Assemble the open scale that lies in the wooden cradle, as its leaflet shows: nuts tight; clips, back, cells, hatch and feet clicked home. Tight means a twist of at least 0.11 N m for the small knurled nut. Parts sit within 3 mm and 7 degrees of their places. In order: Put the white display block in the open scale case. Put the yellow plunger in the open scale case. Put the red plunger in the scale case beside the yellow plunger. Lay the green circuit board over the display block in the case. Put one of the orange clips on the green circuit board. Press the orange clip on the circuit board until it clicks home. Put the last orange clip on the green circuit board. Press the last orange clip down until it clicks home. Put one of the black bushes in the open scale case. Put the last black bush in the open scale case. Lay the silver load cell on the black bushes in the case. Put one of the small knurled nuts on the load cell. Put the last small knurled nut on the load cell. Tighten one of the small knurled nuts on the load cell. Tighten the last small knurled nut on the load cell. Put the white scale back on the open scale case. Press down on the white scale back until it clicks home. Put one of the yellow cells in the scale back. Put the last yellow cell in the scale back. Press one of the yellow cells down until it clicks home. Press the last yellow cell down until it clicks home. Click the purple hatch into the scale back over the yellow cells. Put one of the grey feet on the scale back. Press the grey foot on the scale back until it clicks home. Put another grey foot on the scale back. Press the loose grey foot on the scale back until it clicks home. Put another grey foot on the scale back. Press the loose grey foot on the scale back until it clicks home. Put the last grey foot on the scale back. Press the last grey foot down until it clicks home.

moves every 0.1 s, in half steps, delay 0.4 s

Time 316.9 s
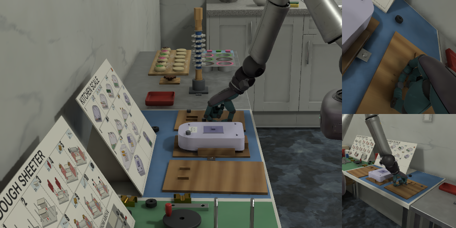C519 R537660679500600500401500517003t518533606i519559607m507543572r490540564l479540558e588528652

R502458498
R504438488m500501498r500501498l500501498
R507420471502502500500
R509420443502504502500
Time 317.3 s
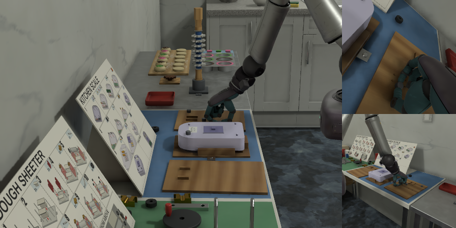C519 R537660679500600500401500517003t518533606i519559608m507543568r490540561l479540555e588527652

R514434411502506502500m500500499r499502499
R518458389500508502500
R519478383500508502500
R520490386499510504500e527490405
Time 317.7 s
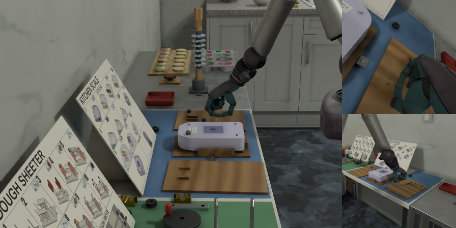C519 R537651677500600500401500517003t518533606i518559608m507544566r490541558l478541553e598521651

R520496390499508504500e525496407
R519500394500508502500e525500409
R519500396500508502500e527504405
R517500395500508502500e532508402
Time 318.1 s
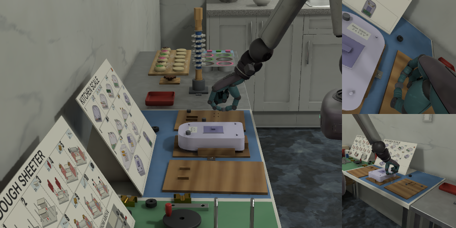C519 R539642661499600501402499521003t518533606i518559608m507544565r490543557l478541552e608515639

R517500395500508502500e539514395
R516502399500508502500e544522392
R515506405500508502500e546528390
R512510427499506504500e535528410
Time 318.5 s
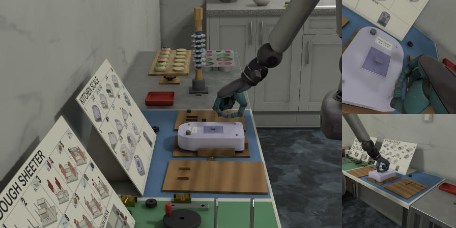C519 R542642643497600501403497526003t518533606i518559608m507544565r490543557l478541552e612515623

R508516453e513524441
R505516479e498514471
Re494506489
R502504498
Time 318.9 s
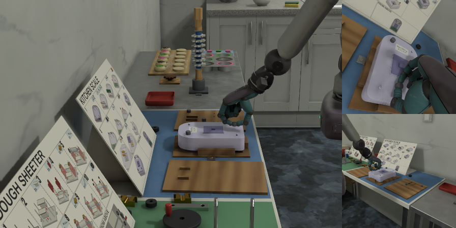C519 R544643626497600502405496530003t518533606i518559608m507544565r490543557l478541552e619518605

hold
hold
hold
hold
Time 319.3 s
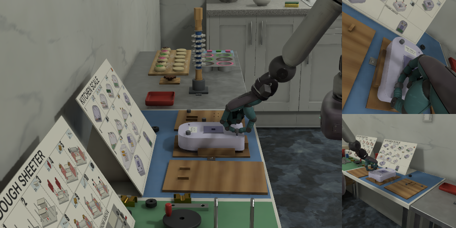C519 R545645620495600502405495532003t518533606i518559608m507544565r490543557l478541552e620521598

R502500502
R502502502
R502504502
R500506500
R500506500
R500506502
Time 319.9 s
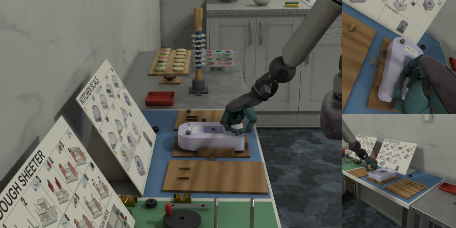C519 R545646620495600501405495532003t518533606i518559608m507544565r490543557l478541552e620521598

R502506502
hold
Rt500502499i501496498
Rt500501500i501497498m500500501r500499501l501500501
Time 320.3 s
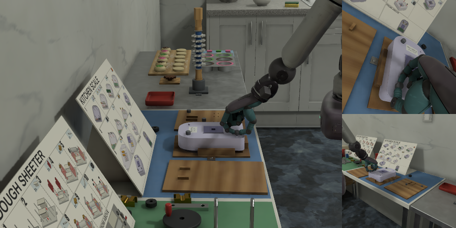C519 R545647620495600501405495532003t518533606i518559608m507544565r490543557l478541552e618522598

Rm500500502r500499502
Rl501500502
Rm500500502r500500502
hold
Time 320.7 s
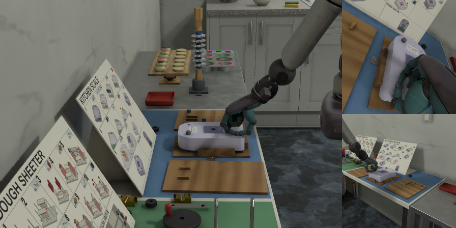C519 R545647620495600501405495532003t518533606i518559608m507544565r490543557l478541552e617522598

hold
R502500502
hold
hold
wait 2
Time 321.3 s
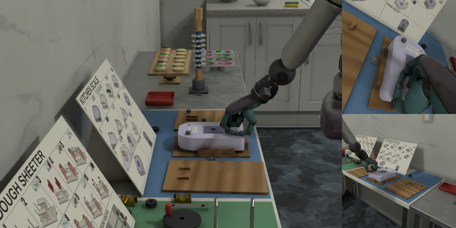C519 R545647620495600501405495532004t518533607i519559608m507544567r490542560l479541554e617522598

Ri500498499
Rt500501500i500499500
Rt500499500i500501500
Rt500496501i500503500
Rt500495500i500505499
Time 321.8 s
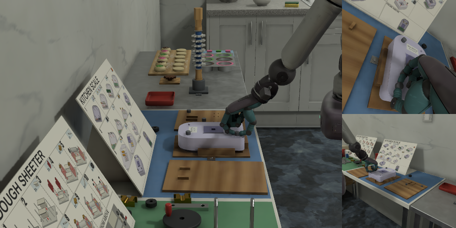C519 R545647620495600501405495532004t518533607i519559607m507544567r490542560l479541554e617522598

Rt500495500i499506500m500500503r500500502l500500502
Rm500499505r500498503l500498503
Rm500499505r500498503
Rt500500499r500499503l500499503
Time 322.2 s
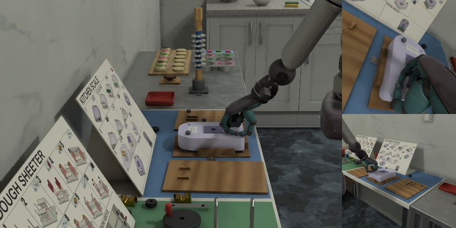C519 R545647620495600501405495532007t518530607i519561608m507544567r490542560l479541554e617522598

R502498502m500500502
R502496502t500501499r500500502
R502490502t500501500
R502482502
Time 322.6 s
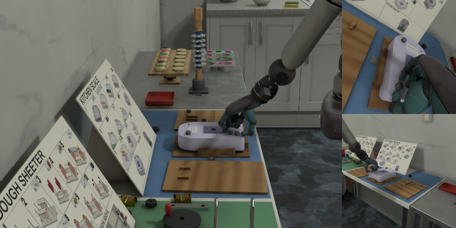C519 R545647620495600501405495532013t518526607i518566608m507543573r490540564l478539558e617522598

R500478502
R493476503500500498500
R483484507499500494500
R472490512499500492500
R476500512499500492500
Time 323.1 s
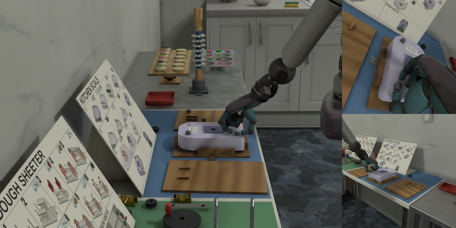C519 R545646621495600501405495532012t518527606i518566608m507543574r490540566l478539559e619521598

R485504508
R495510503
R500512502
R502516502
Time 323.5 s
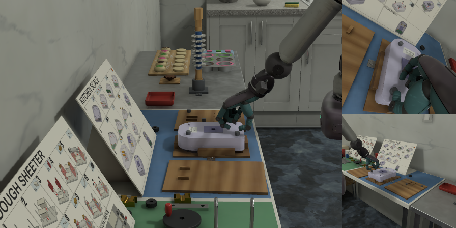C519 R543643621498600501405498532012t518527606i518566608m507543574r490540566l478539559e620521599

R502518502
R504522501
R502526500
R502530502t500499503
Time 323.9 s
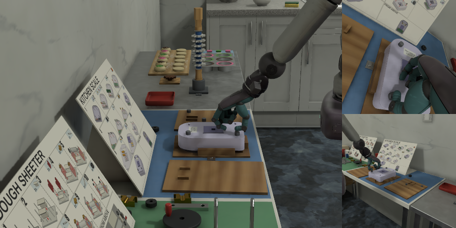C519 R541645622500600501405500532012t518527606i518566608m507543574r490540566l478539559e616521599

R500534502
Rt501498506
R497528504t501496508
R495508505t501495509
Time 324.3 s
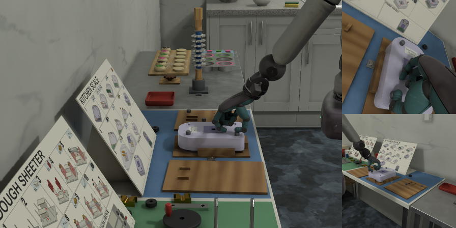C519 R541646622500600501405500532011t517529603i518566608m507543574r490540566l478539559e614521600

R497486504t501495510
R497470504t501494509
R502462502
R504466503500502502500t500496503
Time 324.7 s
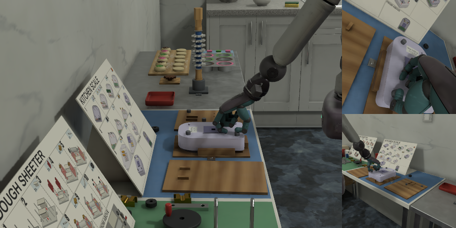C519 R542647622501600500405501532009t517531601i518566608m507543574r490540566l478539559e613521601

Rt500501498
Rt500503496
hold
hold
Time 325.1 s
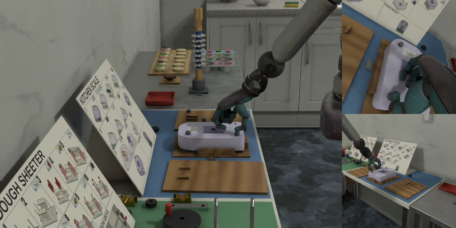C519 R540643622501600501405500532014t518525610i518566608m507543574r490540566l478539559e618521599

hold
R497500516500494500500i500501500
R495500530500488500500
R491500543500484500500
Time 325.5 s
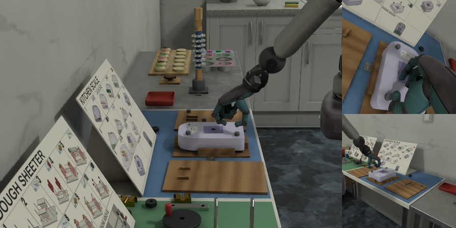C519 R541641622500600501405500532013t518527607i518566608m507543574r490540566l478539559e621520599

R488498547500482500500
R488498549500482500500
R488496549500482502500
R488496549500482502500
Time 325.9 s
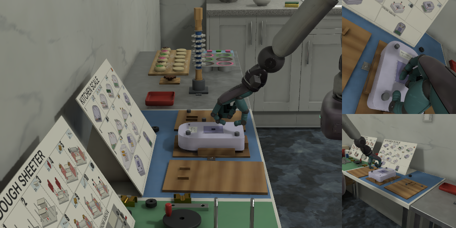C519 R540641625501600501404500529013t518527607i518567608m507543574r490540566l478539559e619519603

R488496549500482502500
R488498549498484500500
R488498549498484500500
R488498549498484500500
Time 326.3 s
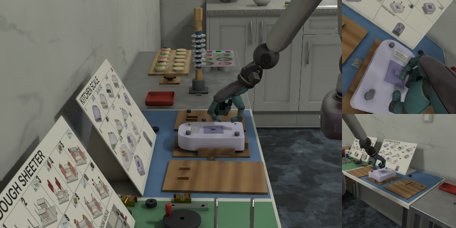C519 R538641633501600501402500518013t518527607i518567608m507543574r490540566l478539559e613515619

R490498551500482500500
R490498553500480500500
R489498555500480502500
R487498557498480502500
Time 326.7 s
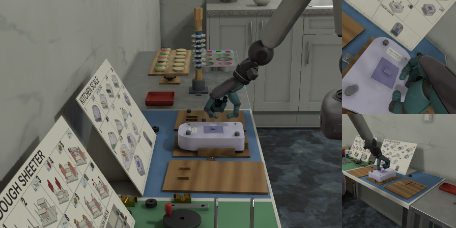C519 R536641640501600501400501509013t518527607i518567608m507543574r490540566l478539559e611514635

R487498559498480502500
R483498568500476500500
R481498580500470500500e535556647
R477498594500466500500e546576659
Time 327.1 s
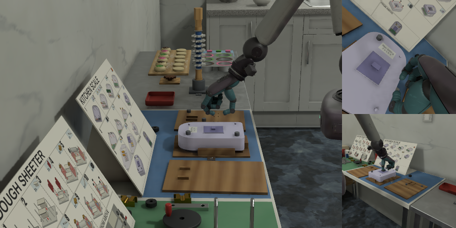C519 R534641649501600501400501497013t518527607i518567608m507543574r490540566l478539559e611516652

R473498607498462502500e552598666
R472504615498458502500e550616658
R474520615498458502500e536626641
R478540602498464502500e515624612
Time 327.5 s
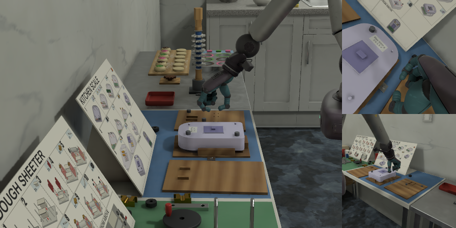C519 R531641660501600501402502482013t518527607i518567608m507543574r490540566l478539559e614522673

R482564576500472502500e499612585
R488574549500482500500
R494568523
R499548508
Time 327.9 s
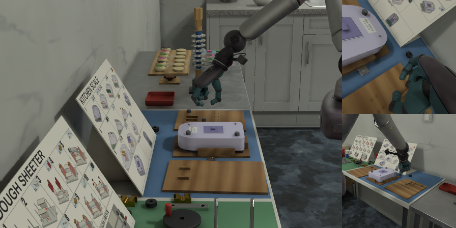C519 R526643679501600500409501460013t518527607i518567608m507543574r490540566l478539559e622539699

R502526500502498500500
hold
hold
R500500498
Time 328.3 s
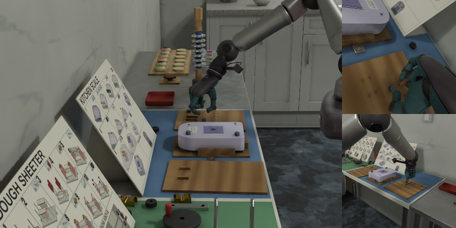C519 R524654687501600500413501450013t518527607i518567608m507543574r490540566l478539559e621556711

hold
hold
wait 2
R500498498
hold
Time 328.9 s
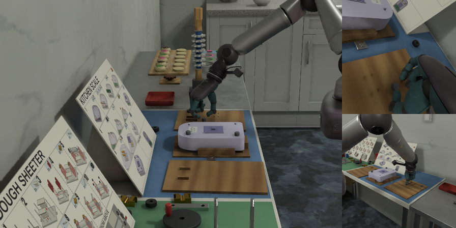C519 R524656687501600500414501450013t518527607i518567608m507543574r490540566l478539559e620558712

hold
hold
R502508498
R502518498498500502500
R502522498
R502520500
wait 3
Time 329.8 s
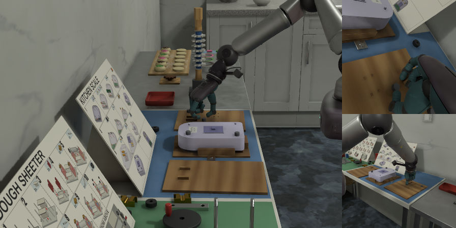C519 R523658687500600500413500450013t518527607i518567608m507543574r490540566l478539559e619558712

Rt500505500i500495501
hold
hold
Ri501495500
Rt500501500i501495500
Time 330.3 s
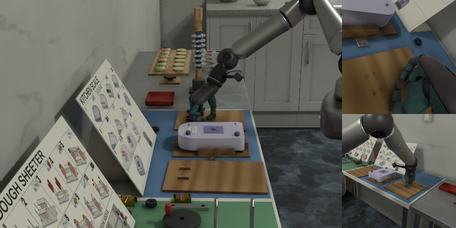C519 R523660687500600499413500450013t518527607i518567607m507543574r490540566l478539559e619560713

Rt500502500i501495500
Rt500499499i500499499
Rt500502498i500498498m500500498r500501498l501500498
Rm500500497r500500497
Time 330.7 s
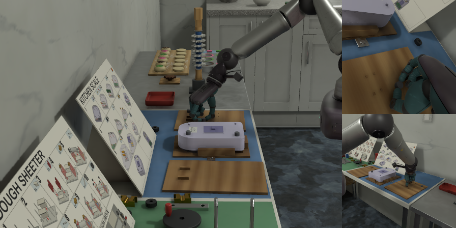C519 R523660687500600499413500450005t518532607i518562608m507543574r490540566l478539559e619560713

Rt500504498i500497499m500500497r500500497l501501497
Rt500503499m500500497r500500497
R500494498m500500497r500500497l500500498
R500488498m500500497r500500497l500500498
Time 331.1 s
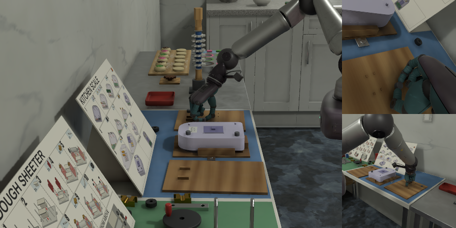C519 R523660687500600499413500450004t518532606i518559607m507543574r490540565l478539559e619560713

R500470498i501496499m500500497r500500497l500500498
R501450494
R497430481m500501498r500501498l500501498
R490418460500502502500
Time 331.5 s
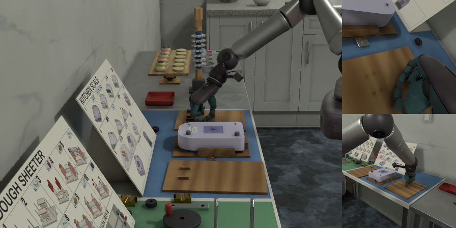C519 R523660687500600499413500450003t518533606i518559607m507543569r490540561l479540556e619560713

R480426432
R473442405500504502500m500500499r500502499
R466466385497504504500
R463482375497506504500
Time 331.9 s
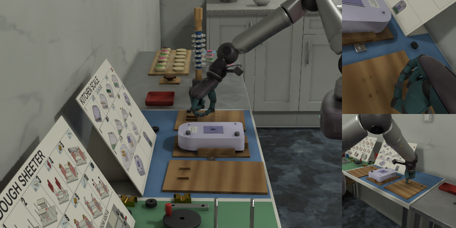C519 R523653686500600500413500450003t518533606i519559608m507544566r490540558l478540553e621556711

R462494372497506504500
R463498375499506504500
R467504389499506504500
R474506411499504504500
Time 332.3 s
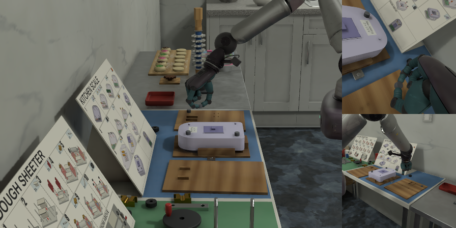C519 R519643673499600499413498452003t518533606i519559608m507544565r490542557l478541552e616546703

R483512441
R493516468
R498514488
hold
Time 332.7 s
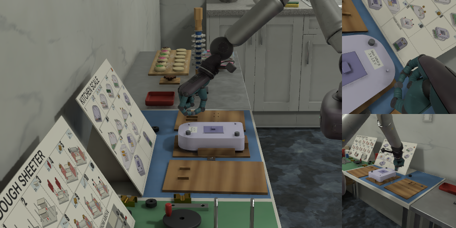C519 R512643652497600498411497454003t518533606i519559608m507544565r490543557l478541552e604538691

R502502498
hold
hold
hold
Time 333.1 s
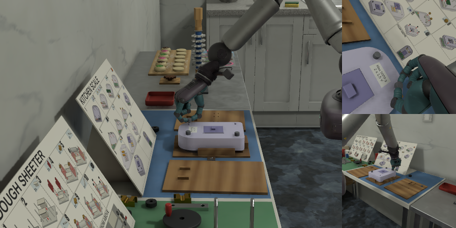C519 R510645644496600498411495455003t518533606i519559608m507544565r490543557l478541552e598537685

R502498502
R501500504500502500500
R502502502
R502504502
R502504500
R502506500
